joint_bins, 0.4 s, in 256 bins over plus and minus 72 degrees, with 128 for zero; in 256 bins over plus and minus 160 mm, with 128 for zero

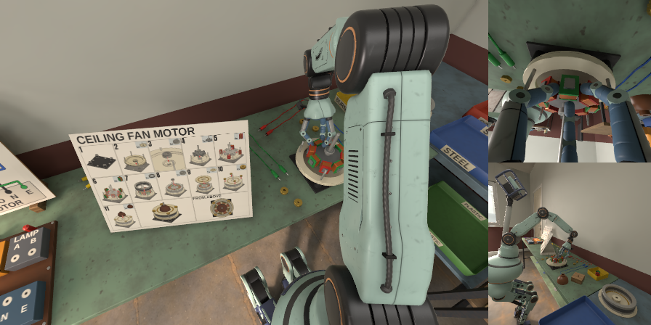R joints 28 33 84 -7 80 88, 359 -253 82, -49 3 -87, -36 -92 17, 33, tips 0 -27 147, 24 14 147, -17 9 146. Torso joints 163. Base. Head -25 55. Camera 46 179 623, 52 -24 -82, -42 -91 0

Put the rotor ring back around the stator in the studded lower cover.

128 127 127 128 129 128 58 128 128 128 128 127 128 128 128 128 128 128 128 128 128 128
